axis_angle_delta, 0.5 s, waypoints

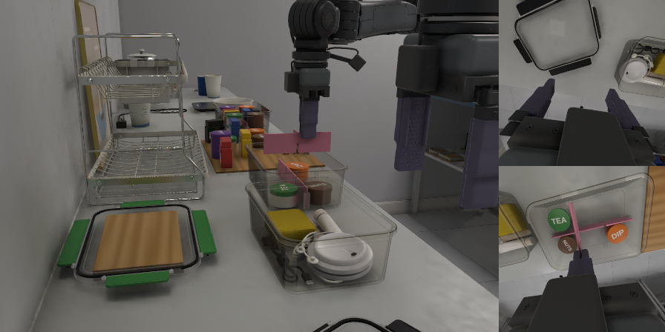R 380 -58 133, 0 -1 -100, -6 -100 1, 2. L 419 409 197, 0 0 -100, 0 -100 0, 94. Base. Camera 674 758 324, -20 -93 -29, -98 21 0

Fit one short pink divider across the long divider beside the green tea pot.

right position: 0.2 0.8 -1.3; rotation: 0.09 0.00 1.00 2.4; gripper: 0.0
left position: 0.0 0.0 0.0; rotation: -0.98 0.20 -0.03 0.1
base: 0.0 0.0 0.0
